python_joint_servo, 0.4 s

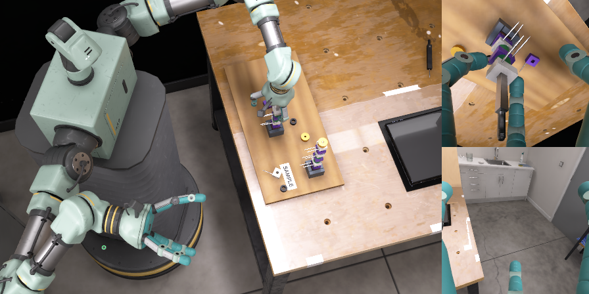R joints 32 95 17 141 -138 76 -31, 420 -372 563, 100 3 -7, 0 -94 -35, 142, tips 0 -82 147, 71 41 147, -71 41 147. L joints 105 31 -113 95 132 -97 96, 510 189 164, -7 10 -99, -99 -13 5, 59, tips 0 62 147, 38 -22 147, -7 -2 146. Torso joints 430. Camera 583 -677 1749, -12 40 -91, 97 23 -2
right.servo_j([0.565, 1.660, 0.302, 2.463, -2.415, 1.318, -0.543])
right.gripper.move(0.142)
right.move_thumb(0.000, -0.082, 0.147)
right.move_index(0.071, 0.041, 0.147)
right.move_middle(-0.071, 0.041, 0.147)
left.servo_j([1.839, 0.547, -1.975, 1.653, 2.304, -1.693, 1.670])
left.gripper.move(0.059)
left.move_thumb(0.000, 0.062, 0.147)
left.move_index(0.038, -0.022, 0.147)
left.move_middle(-0.007, -0.002, 0.146)
torso.move(0.430)

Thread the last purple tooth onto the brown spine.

left.servo_j([1.849, 0.551, -1.975, 1.653, 2.315, -1.701, 1.667])
left.move_thumb(0.000, 0.062, 0.146)
left.move_index(0.038, -0.022, 0.146)
left.move_middle(-0.007, -0.004, 0.146)
